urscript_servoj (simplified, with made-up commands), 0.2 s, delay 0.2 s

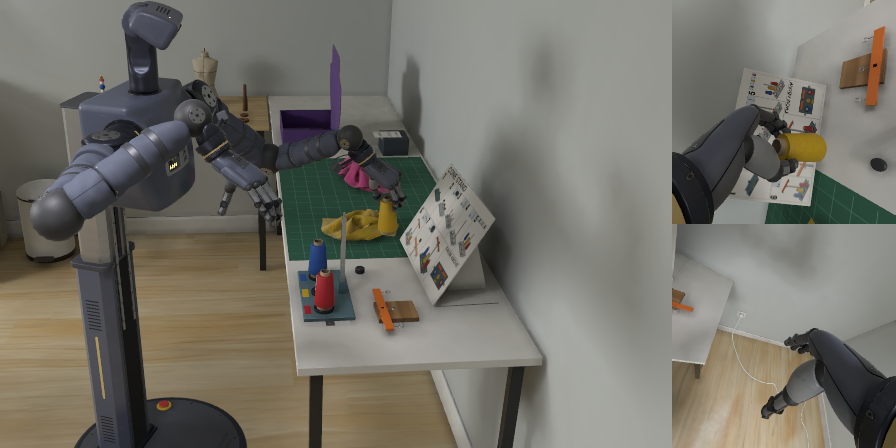R joints 88 78 -56 127 -98 91 -134, 440 -321 1249, 0 0 -100, 100 0 0, 96, tips 15 -12 123, 21 106 124, 4 106 125, -13 107 122, -28 104 102. L joints 28 40 -14 101 32 -78 -10, 597 359 1012, 12 32 -94, -93 37 0, 37, tips 15 -20 124, 24 -73 125, 6 -71 125, -10 -43 56, -22 -42 51. Torso joints 793. Base. Camera 972 -1667 1903, -23 88 -42, 96 26 2
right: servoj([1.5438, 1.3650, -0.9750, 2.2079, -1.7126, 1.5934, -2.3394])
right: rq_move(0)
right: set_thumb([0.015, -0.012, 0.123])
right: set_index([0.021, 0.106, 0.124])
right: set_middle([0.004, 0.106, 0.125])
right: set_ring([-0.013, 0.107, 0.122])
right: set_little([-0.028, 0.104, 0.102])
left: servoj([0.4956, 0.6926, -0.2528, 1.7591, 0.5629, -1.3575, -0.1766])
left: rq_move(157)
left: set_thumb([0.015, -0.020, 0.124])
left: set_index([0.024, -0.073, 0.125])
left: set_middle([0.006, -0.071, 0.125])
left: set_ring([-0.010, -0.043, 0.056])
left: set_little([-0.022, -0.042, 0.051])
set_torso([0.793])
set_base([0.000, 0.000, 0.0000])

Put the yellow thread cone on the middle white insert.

right: servoj([1.5449, 1.3655, -0.9741, 2.2082, -1.7113, 1.5945, -2.3394])
left: servoj([0.6262, 0.7487, -0.1988, 1.8686, 0.8088, -1.5235, -0.3045])
left: rq_move(196)
left: set_thumb([0.019, -0.054, 0.113])
left: set_index([0.022, -0.054, 0.121])
left: set_middle([0.005, -0.055, 0.119])
left: set_little([-0.021, -0.041, 0.052])
set_base([0.000, 0.000, -0.0002])
